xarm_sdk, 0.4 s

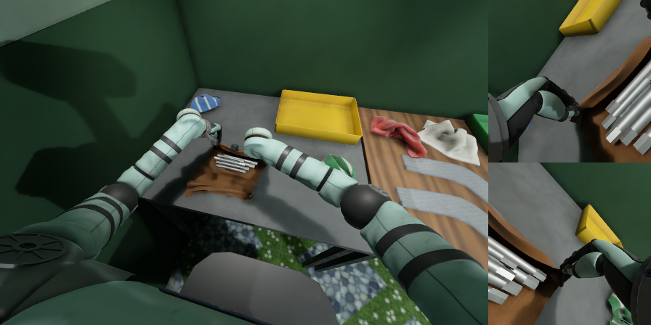R 548 69 831, 0 0 -100, 98 -18 0, 0, tips 13 41 104, 19 45 106, 4 36 104. L 577 264 832, 0 0 -100, -98 18 0, 0, tips 13 -32 105, 18 -43 106, 3 -37 105. Base. Head 14 49. Camera 122 21 1381, 56 16 -81, 25 -97 -2
right.set_servo_cartesian([548.5, 69.1, 831.5, 179.8, 0.1, 79.8])
right.set_gripper_position(0)
right.move_thumb(13.5, 41.1, 103.9)
right.move_index(19.0, 44.6, 106.1)
right.move_middle(3.6, 36.1, 104.2)
left.set_servo_cartesian([576.7, 264.3, 831.9, -179.9, 0.0, -100.1])
left.set_gripper_position(0)
left.move_thumb(13.1, -32.0, 105.0)
left.move_index(18.0, -42.9, 105.7)
left.move_middle(3.4, -36.9, 104.9)
base.move(0.0, 0.0, 0.0)
head.move(14.3, 48.6)

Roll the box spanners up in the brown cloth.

right.set_servo_cartesian([547.6, 69.4, 831.7, 179.7, 0.1, 79.7])
right.move_thumb(17.8, 72.0, 84.5)
right.move_index(15.1, 19.9, 92.4)
right.move_middle(4.5, 26.8, 97.5)
left.set_servo_cartesian([569.9, 265.6, 837.6, -180.0, 0.0, -100.1])
left.move_thumb(17.7, -67.4, 84.2)
left.move_index(15.0, -18.7, 91.6)
left.move_middle(5.0, -26.1, 97.9)
base.move(-0.1, 0.0, 0.0)
head.move(14.2, 48.6)
